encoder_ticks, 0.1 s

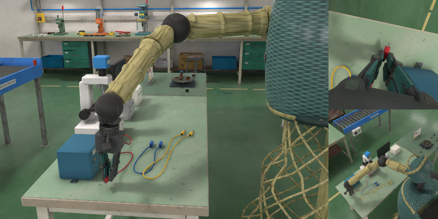R joints 91 -20 59 62 -77 -63 -11, 687 401 50, 5 0 -100, 100 1 5, 11. Torso joints 752. Base. Camera 264 1352 598, 23 -92 -31, -97 -24 -1
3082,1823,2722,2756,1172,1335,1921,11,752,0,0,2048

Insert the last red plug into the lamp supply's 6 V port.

3120,1865,2709,2858,1114,1441,2145,0,754,0,0,2048
